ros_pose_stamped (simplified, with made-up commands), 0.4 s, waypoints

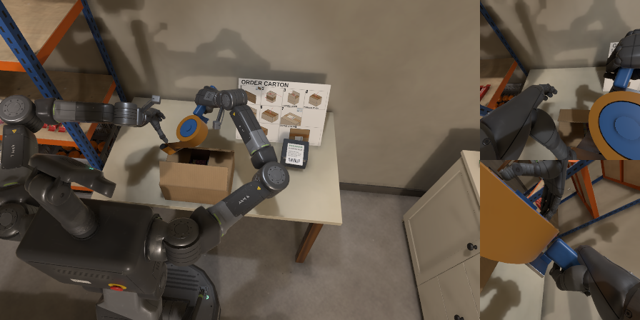R 604 -163 1134, 44 14 -89, 22 94 25, 0, tips 35 61 104, 20 35 72, 6 33 71, -9 29 70, -22 29 69. L 479 -30 1130, 3 -46 -89, -91 -39 17, 96, tips 11 18 119, 21 -116 117, 3 -118 119, -13 -117 116, -28 -114 95. Base. Camera -264 -407 2047, 57 7 -82, 12 -99 0
right_pose: {position: {x: 0.6045, y: -0.1634, z: 1.1339}, orientation: {x: 0.135, y: 0.962, z: 0.101, w: 0.214}}
right_gripper: {position: 0.0000}
right_thumb: {thumb_x: 0.0353, thumb_y: 0.0614, thumb_z: 0.1040}
right_index: {index_x: 0.0197, index_y: 0.0351, index_z: 0.0720}
right_middle: {middle_x: 0.0057, middle_y: 0.0327, middle_z: 0.0714}
right_ring: {ring_x: -0.0089, ring_y: 0.0295, ring_z: 0.0695}
right_little: {little_x: -0.0216, little_y: 0.0289, little_z: 0.0692}
left_pose: {position: {x: 0.4792, y: -0.0296, z: 1.1296}, orientation: {x: 0.822, y: -0.519, z: 0.136, w: 0.191}}
left_gripper: {position: 0.0960}
left_thumb: {thumb_x: 0.0113, thumb_y: 0.0176, thumb_z: 0.1193}
left_index: {index_x: 0.0211, index_y: -0.1161, index_z: 0.1175}
left_middle: {middle_x: 0.0033, middle_y: -0.1181, middle_z: 0.1191}
left_ring: {ring_x: -0.0130, ring_y: -0.1166, ring_z: 0.1155}
left_little: {little_x: -0.0280, little_y: -0.1141, little_z: 0.0951}
base: {forward: 0.0000, left: 0.0000, turn_left: 0.000}

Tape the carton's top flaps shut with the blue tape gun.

right_pose: {position: {x: 0.5836, y: -0.2773, z: 1.1751}, orientation: {x: 0.043, y: 0.941, z: 0.137, w: 0.307}}
right_thumb: {thumb_x: 0.0340, thumb_y: 0.0648, thumb_z: 0.1023}
right_index: {index_x: 0.0206, index_y: 0.0441, index_z: 0.0519}
right_middle: {middle_x: 0.0052, middle_y: 0.0445, middle_z: 0.0547}
right_ring: {ring_x: -0.0100, ring_y: 0.0394, ring_z: 0.0474}
right_little: {little_x: -0.0210, little_y: 0.0381, little_z: 0.0443}
left_pose: {position: {x: 0.4557, y: -0.0498, z: 1.0715}, orientation: {x: 0.669, y: -0.720, z: 0.124, w: 0.139}}
left_thumb: {thumb_x: 0.0146, thumb_y: 0.0220, thumb_z: 0.1177}
left_index: {index_x: 0.0210, index_y: -0.1160, index_z: 0.1182}
left_middle: {middle_x: 0.0025, middle_y: -0.1189, middle_z: 0.1191}
left_ring: {ring_x: -0.0130, ring_y: -0.1166, ring_z: 0.1153}
left_little: {little_x: -0.0280, little_y: -0.1139, little_z: 0.0954}
base: {forward: -0.0003, left: 0.0002, turn_left: 0.000}
